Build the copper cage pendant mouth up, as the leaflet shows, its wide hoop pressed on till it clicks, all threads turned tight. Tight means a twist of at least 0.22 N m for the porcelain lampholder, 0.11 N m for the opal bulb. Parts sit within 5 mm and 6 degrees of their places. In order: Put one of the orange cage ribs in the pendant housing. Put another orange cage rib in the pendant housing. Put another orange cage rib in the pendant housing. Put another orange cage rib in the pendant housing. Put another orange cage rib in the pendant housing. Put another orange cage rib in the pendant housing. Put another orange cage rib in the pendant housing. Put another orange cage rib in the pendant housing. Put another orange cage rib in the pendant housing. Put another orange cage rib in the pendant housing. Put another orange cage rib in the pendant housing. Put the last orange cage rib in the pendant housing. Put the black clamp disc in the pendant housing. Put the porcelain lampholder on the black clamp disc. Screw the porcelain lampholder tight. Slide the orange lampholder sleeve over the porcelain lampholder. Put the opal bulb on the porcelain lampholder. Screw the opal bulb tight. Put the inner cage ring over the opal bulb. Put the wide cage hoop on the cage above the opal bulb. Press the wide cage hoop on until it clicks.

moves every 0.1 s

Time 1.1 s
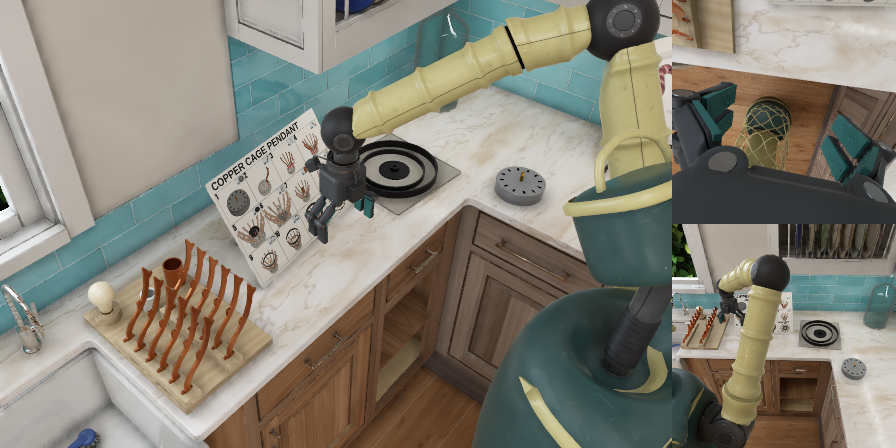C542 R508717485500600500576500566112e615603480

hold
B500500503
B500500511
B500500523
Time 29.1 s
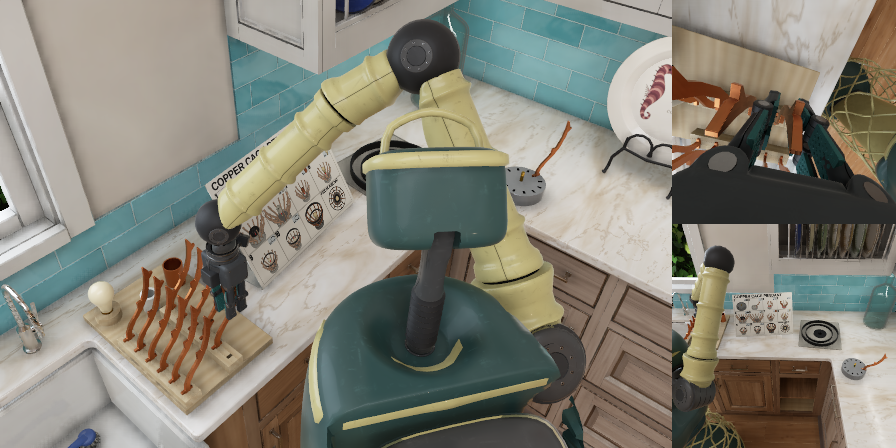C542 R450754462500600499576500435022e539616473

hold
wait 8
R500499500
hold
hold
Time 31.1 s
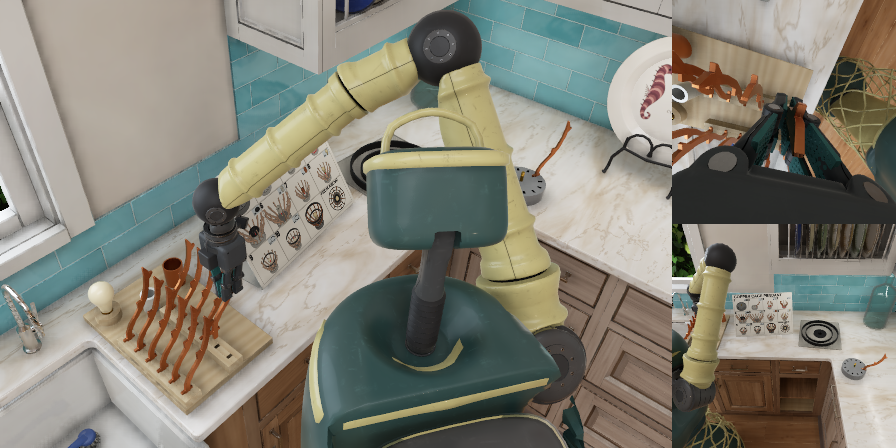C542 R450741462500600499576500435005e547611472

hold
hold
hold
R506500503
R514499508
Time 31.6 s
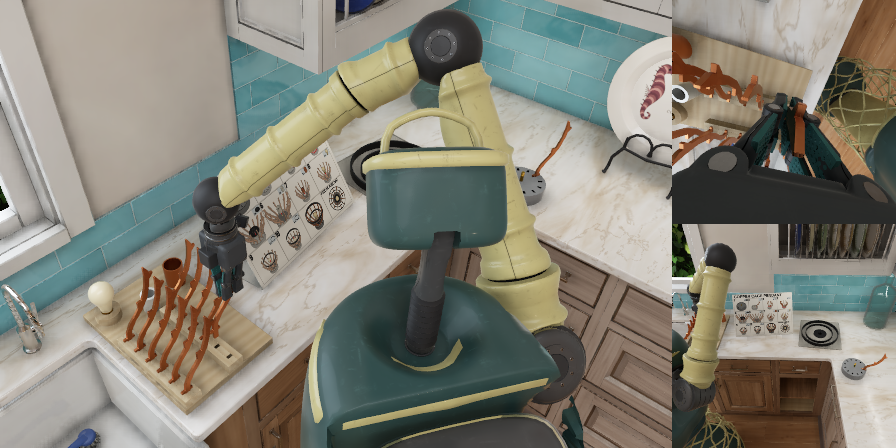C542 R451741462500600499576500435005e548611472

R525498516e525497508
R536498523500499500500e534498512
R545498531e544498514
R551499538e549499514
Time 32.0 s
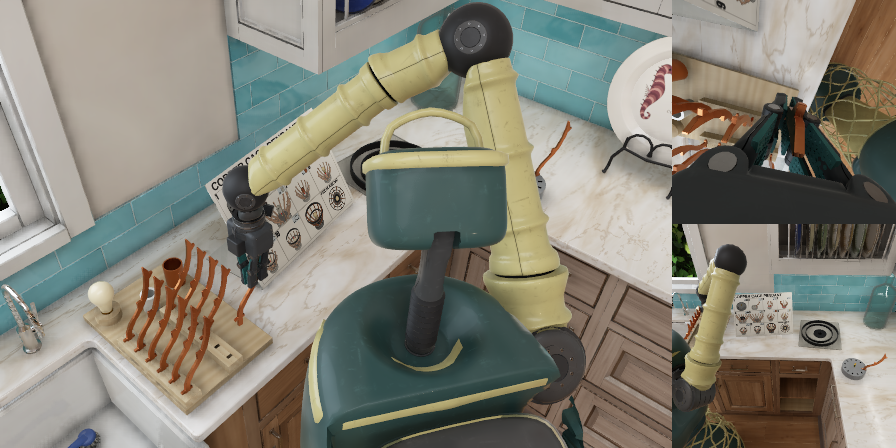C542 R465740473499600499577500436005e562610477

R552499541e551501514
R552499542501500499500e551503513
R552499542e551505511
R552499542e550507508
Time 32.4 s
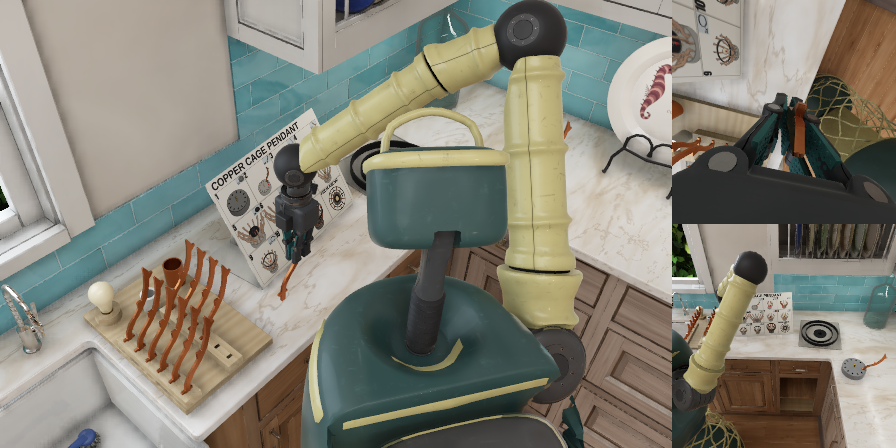C542 R487740491499600500577500436005e585611483

R552499542e550508506
R551499543501499498500e549510505
R551499544e547511504
R551499544e546512503
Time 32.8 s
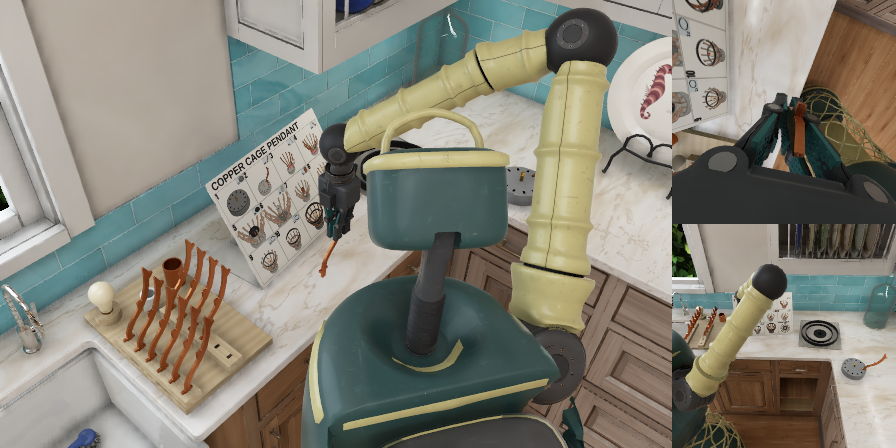C542 R507740508500600500577500437005e608616487

R551499543e545513501
R551500543e542514500
R550500544e539515499
R549499545501499499500e537516499
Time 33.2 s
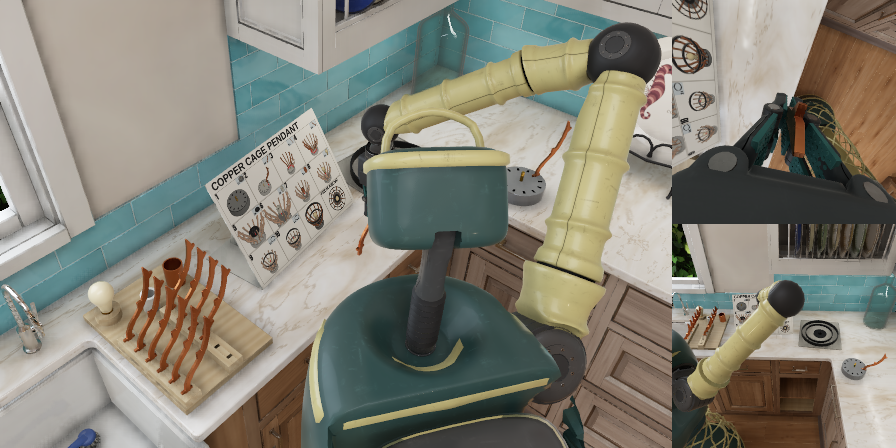C542 R531740530500600500577500437005e627623487

R550499544e535517498
R551499544e533517498
R551499544502500498500e530517498
R550499544e527517499
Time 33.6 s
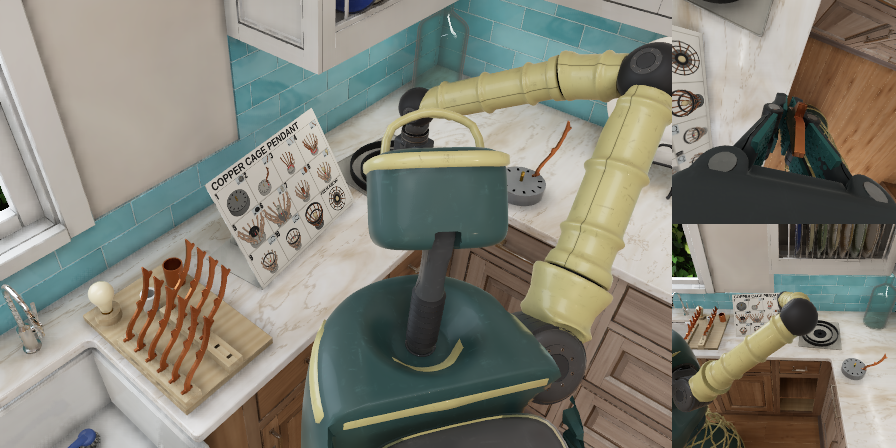C542 R553740549501600501578500437005e643631487

R550499544e524517499
R551499544e521516500
R551499544501499499500e519516501
R551499544e516517502
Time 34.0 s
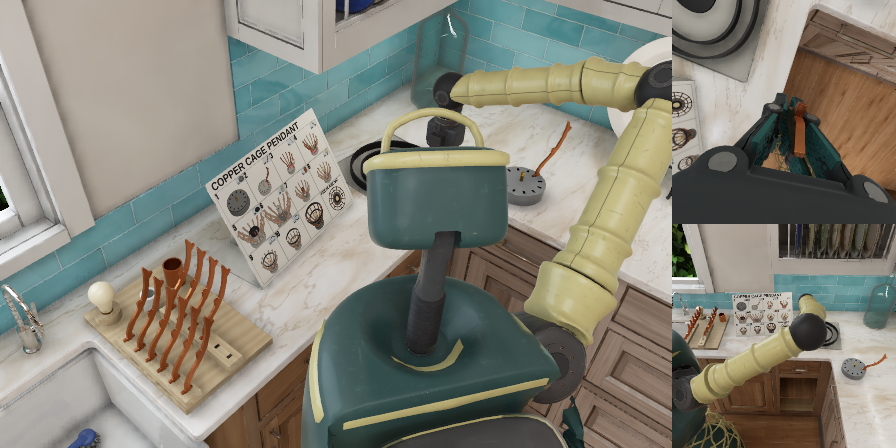C542 R575740568501600501578500438005e653639487

R550500544e513517504
R550499544e510517505
R551499544502499499500e508516506
R551499543e506517508
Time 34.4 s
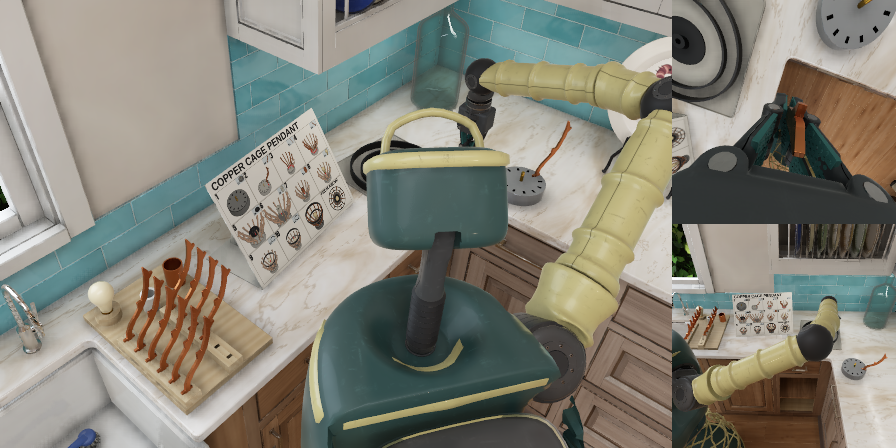C542 R594740585501600502579500438005e658647490

R551499543e503517510
R552500543501499499500e500518512
R552500543e497519514
R552500542502499498500e495519516
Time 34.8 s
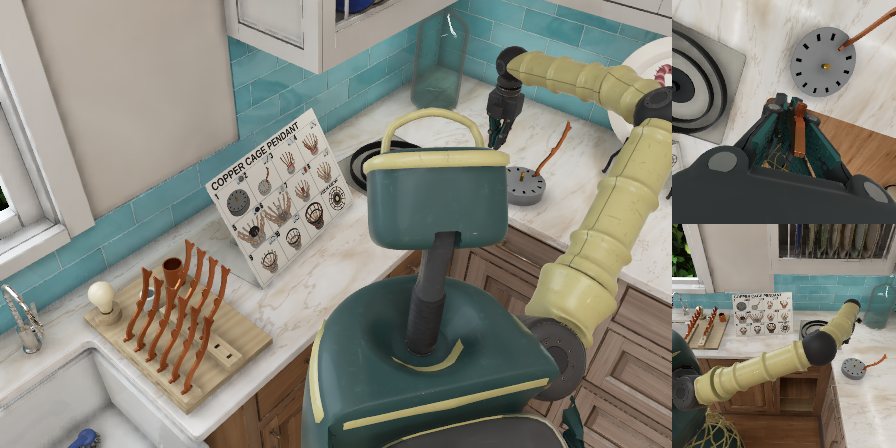C542 R619741606501600502580500440005e659655495

R552501541502498498500e493521517
R552501539502498499500e491523519
R551503534501498499500e490524519
R547504529502497499500e490523519
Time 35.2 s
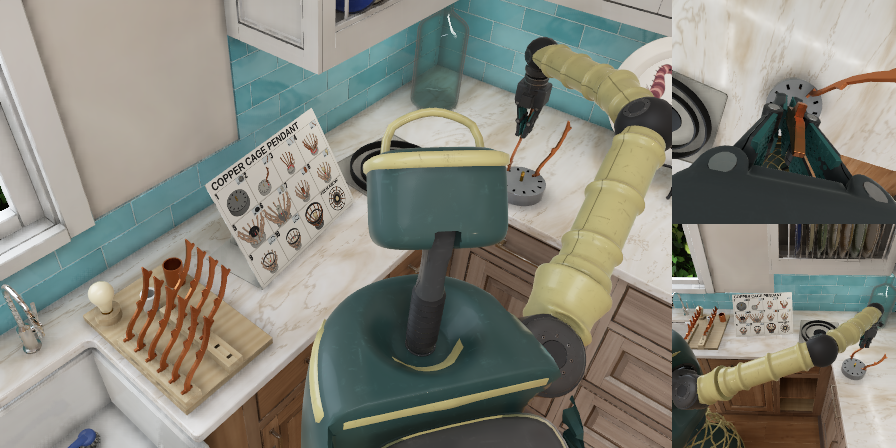C542 R641742623502600503581500442005e655666503

R539505522502497499500e492521514
R529506514501498499500e494519511
R516507508501498499500
R506507504
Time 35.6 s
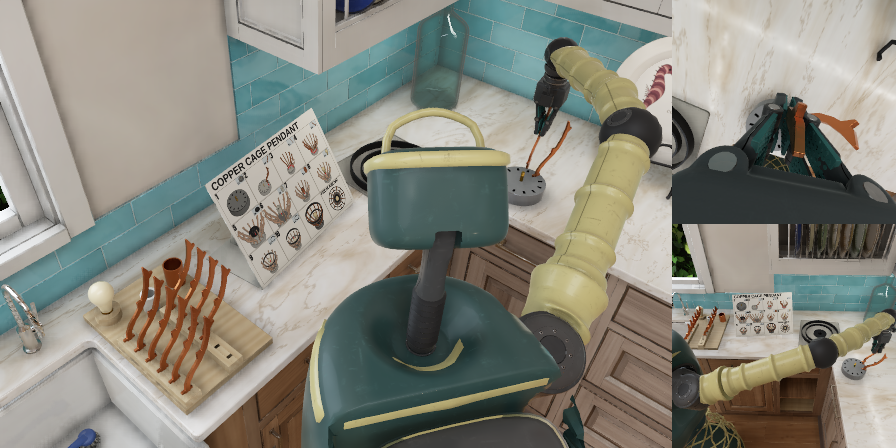C542 R655746630502600503583500444005e653674508

R501504501
hold
hold
hold
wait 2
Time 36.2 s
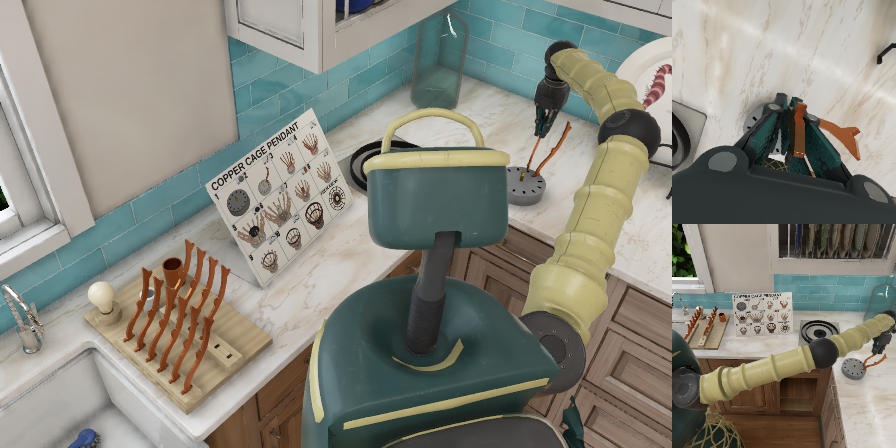C542 R656748630503600504584500445005e653675508

R498497499
hold
R499498499
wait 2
R500500499
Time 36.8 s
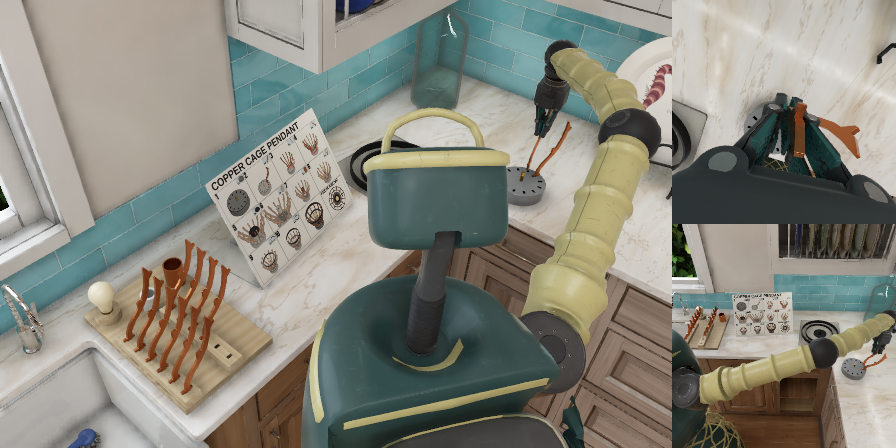C542 R655747630503600504584500445005e653675508

R500501498
R500502498
R500503498
R500504499
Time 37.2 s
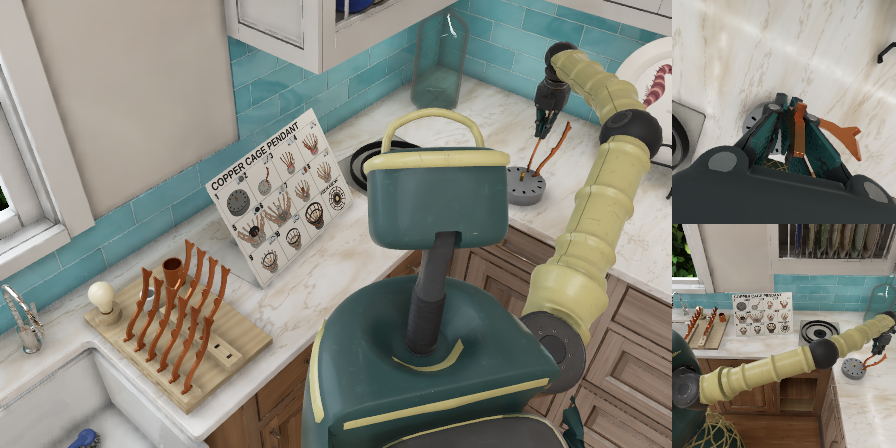C542 R656749630503600504584500445005e653675508

R499504499
R499503499
R499503499
R499504499
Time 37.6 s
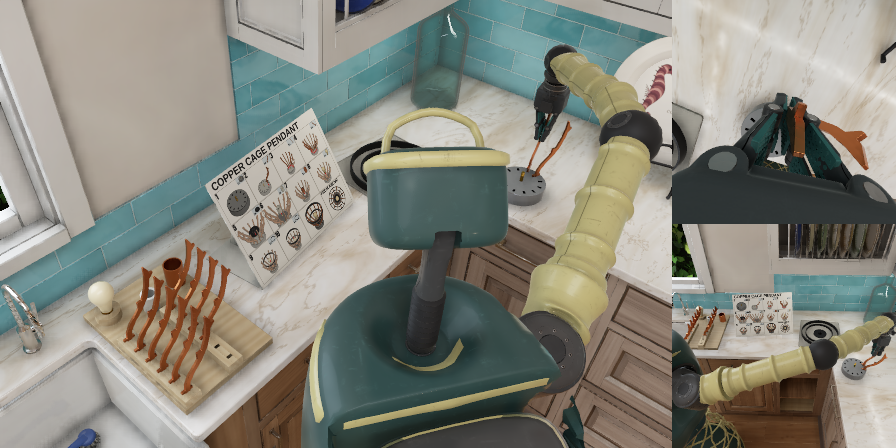C542 R656751630503600504584500445005e653675508

R499504500
R500504500
R499504499
R499504499
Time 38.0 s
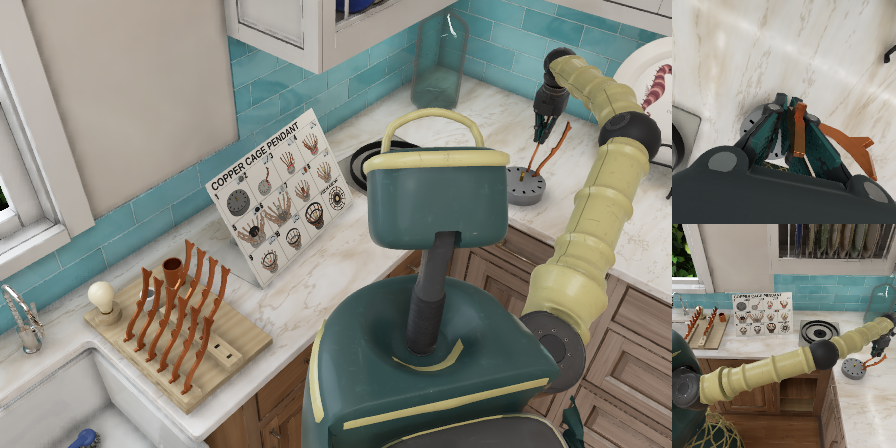C542 R656753630502600504584500445005e654676508

R499504499
hold
R499501500
hold
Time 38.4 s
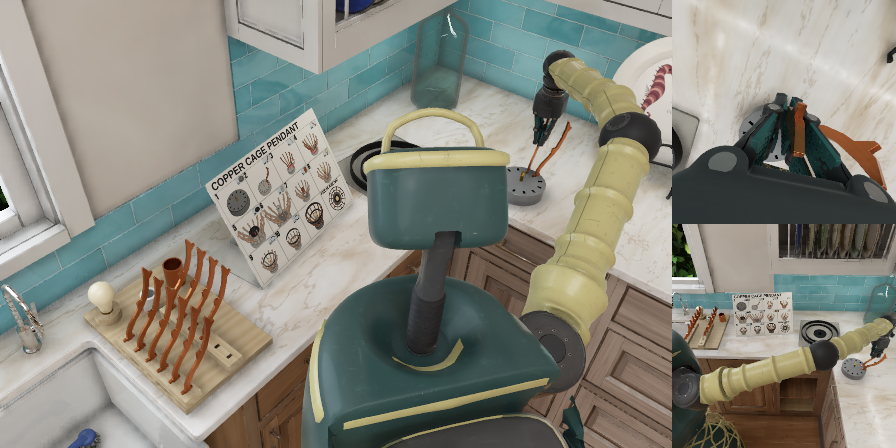C542 R656754630503600504584500445005e654677508

hold
R499500499500500500528
hold
hold
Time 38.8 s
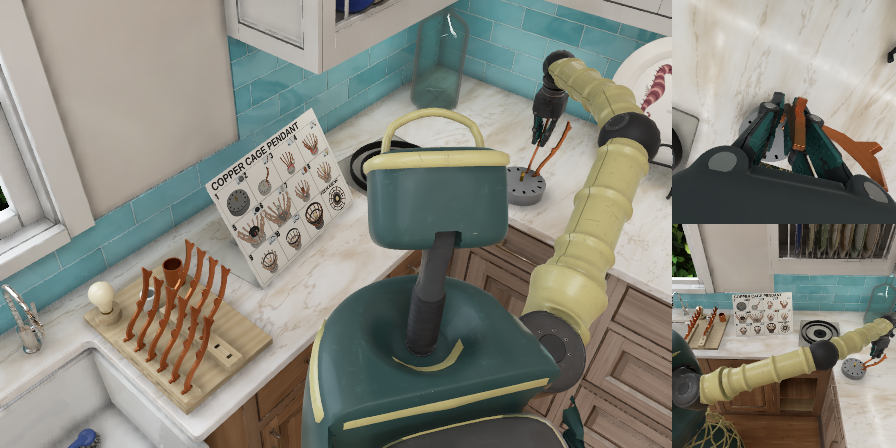C542 R656755630502600504584500445022e653677508

hold
hold
hold
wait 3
R495496495
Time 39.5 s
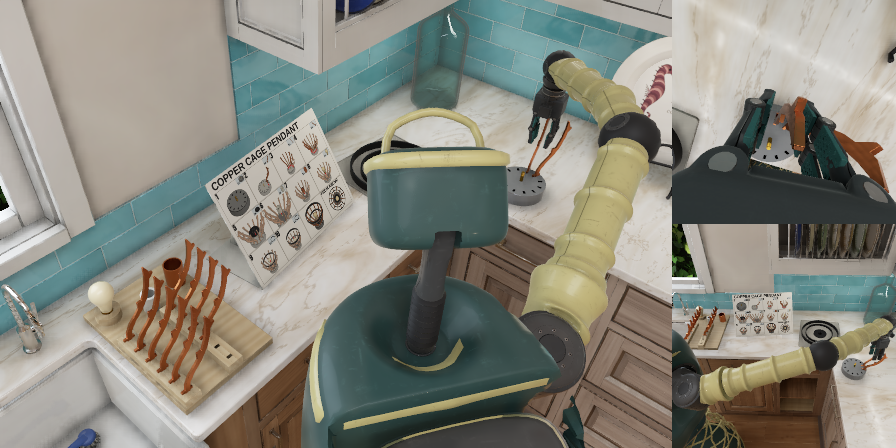C542 R656755630502600504584500445034e653677508

R490493489
R482488481500501500500
R473485473500502500500e517476478
R462483466e519473474
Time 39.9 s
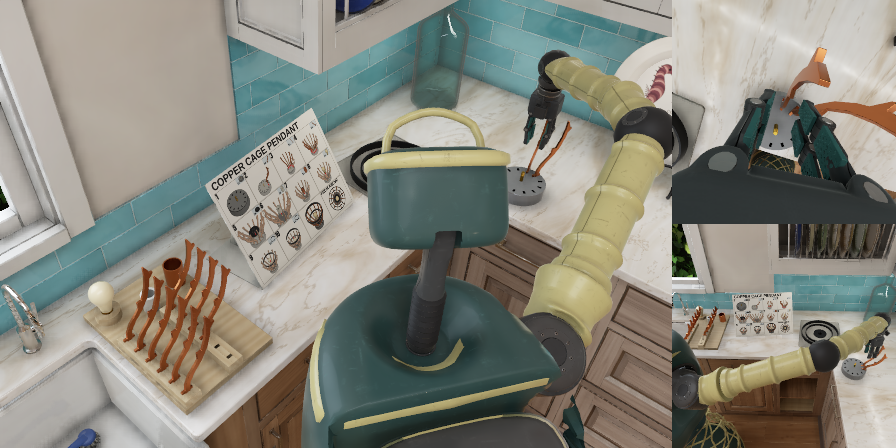C542 R649751622503600504583500444034e659669502

R456483461500501500488e517473474
R452483459e513474476
R451485459e509477479
R450486460498501501500e505479483
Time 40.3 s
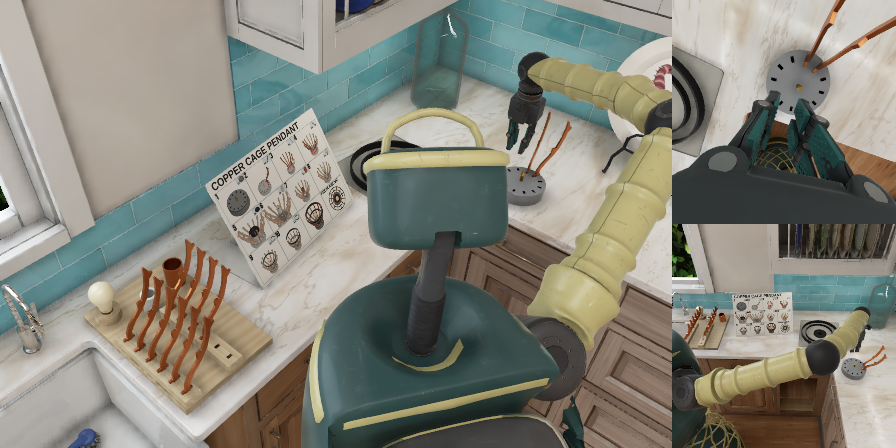C542 R629744605503600505582500443022e665658491

R449487461e501481486
R448487462e498481488
R447488462e496481490
R447488462e494481492
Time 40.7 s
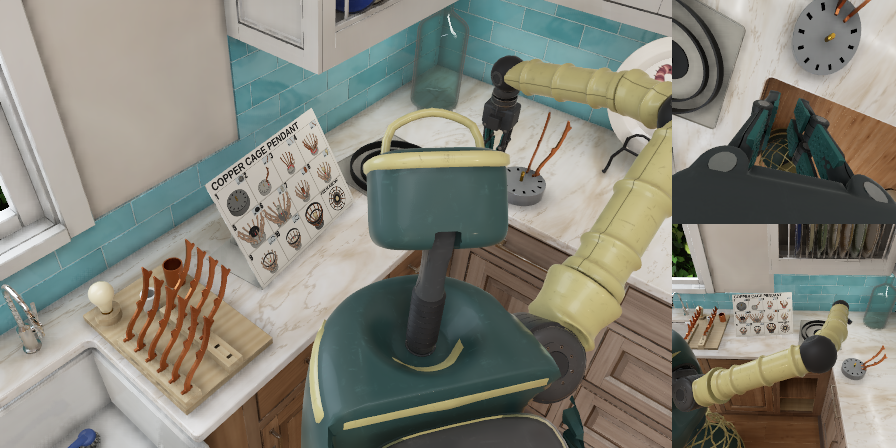C542 R608739588503600505582500442022e665649485

R447489462e491481494
R447489462e488481495
R446489462e485481497
R446489463499501501500e483481498
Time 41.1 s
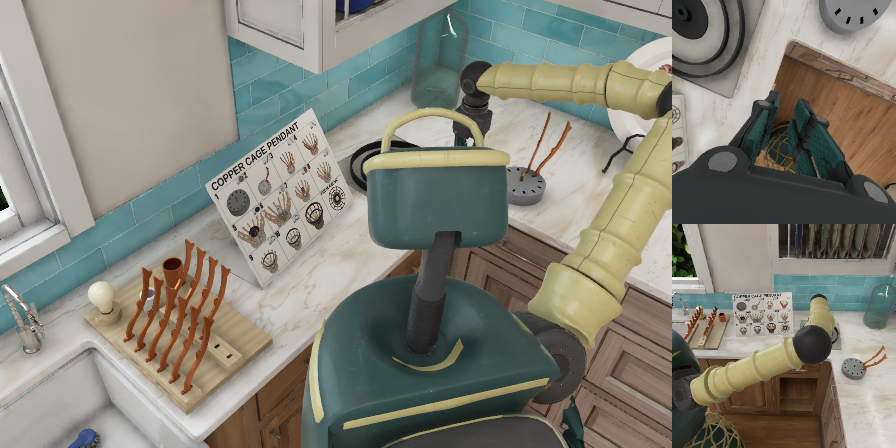C542 R586734571503600504582500442022e660640482

R447490463e480481499
R447490463e478481500
R446490463e476481501
R446490463e473480502
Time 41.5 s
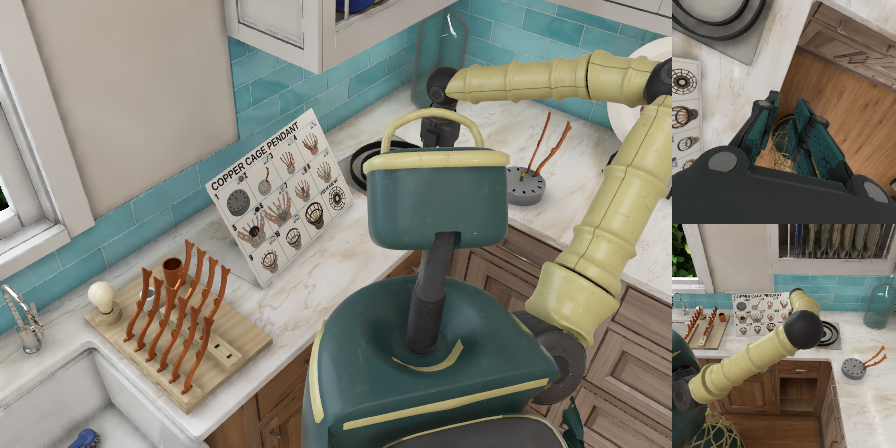C542 R567731557503600504581500442022e651631482

R446490462498500501500e471480501
R446490463e469481501
R446491463e467482501
R446492463e465482502
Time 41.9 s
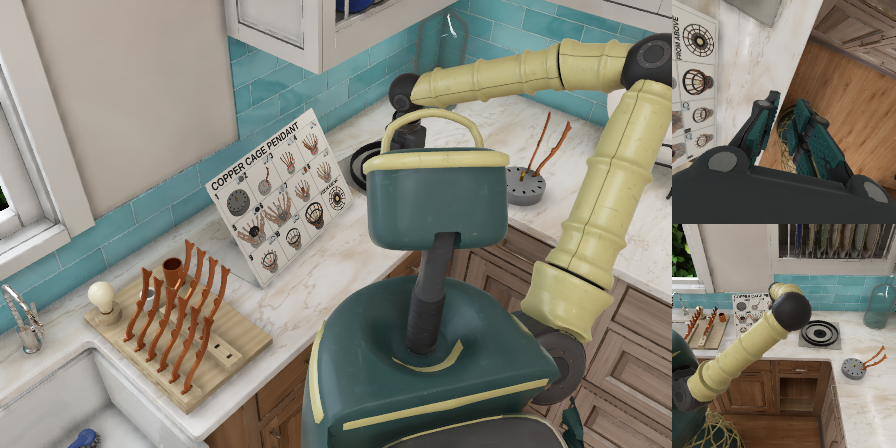C542 R541726538502600503581500442022e637622481

R446492463e463482501
R446492463499500501500e461483500
R446492463e460484500
R445492463e458485499
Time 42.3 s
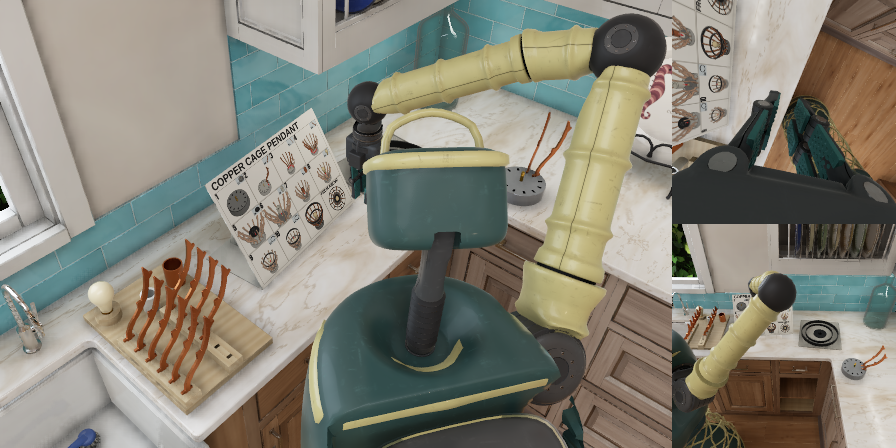C542 R519723521502600502581500441022e620614481

R445493463e457486498
R445494463e456488497
R445494463499501501500e455489496
R445495463e454490495
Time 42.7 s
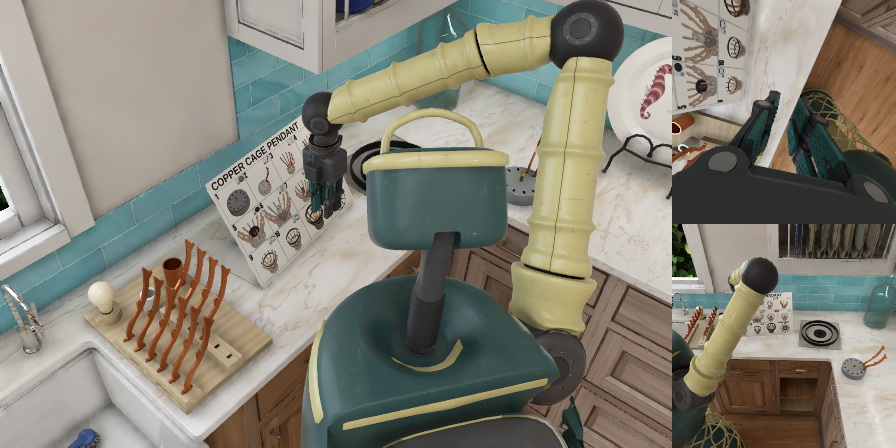C542 R497720505502600502581500441022e600608478

R445495463e453492494
R445497462499500501500e453494493
R445498462e452496492
R445499463499500502500e451497491
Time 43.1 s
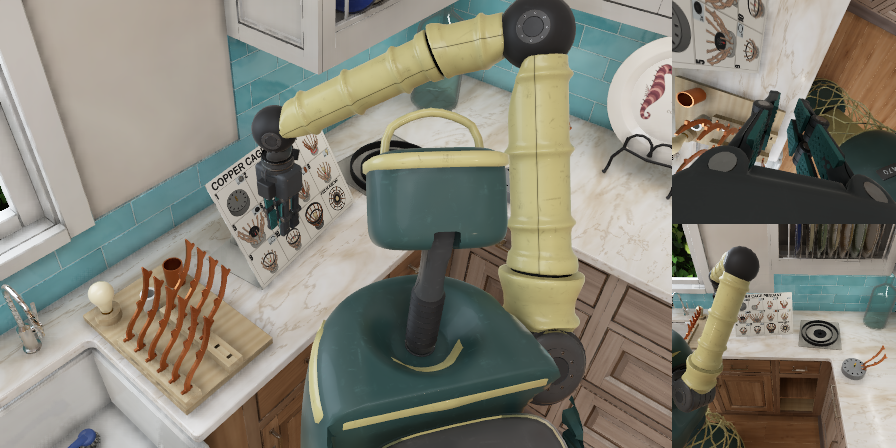C542 R474719488502600502580500441022e579605474

R445502463499501502500e450499490
R445505463e448502489
R445510463499501501500e447506488
R450518467499501501500e448509490
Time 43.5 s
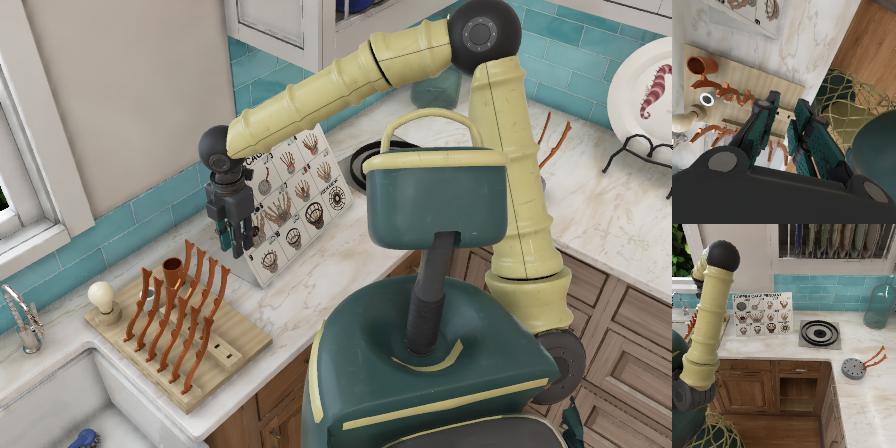C542 R452721472501600501580500439022e557605468

R457527472499502501500e451512492
R467536479499502501500e457514496
R478543487500502501500e463516499
R487542493500502502500e472514501
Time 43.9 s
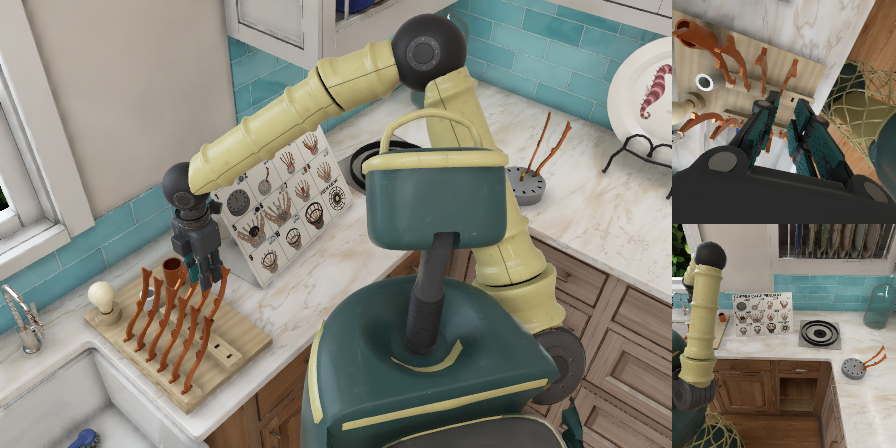C542 R438735463501600501578499437022e538611465

R494536496500502501500e479513503
R498526499e488511507
R499517499500501501500e494509509
hold
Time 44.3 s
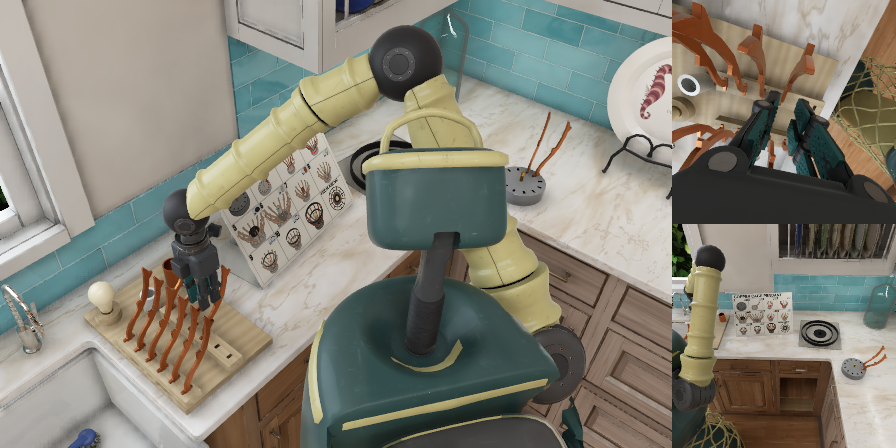C542 R437747461501600501576500435022e532616468

R500502500
R500500499
hold
R500500500
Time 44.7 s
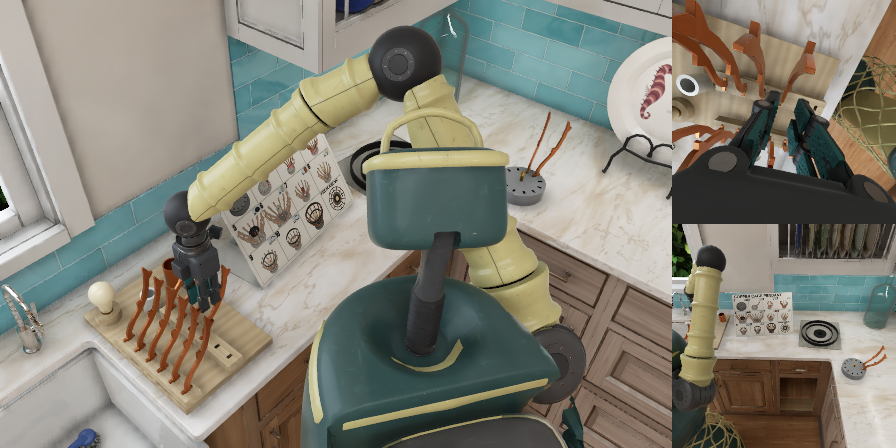C542 R437748461500600500576500435022e532616468

hold
R500500501
R500501501
hold
hold
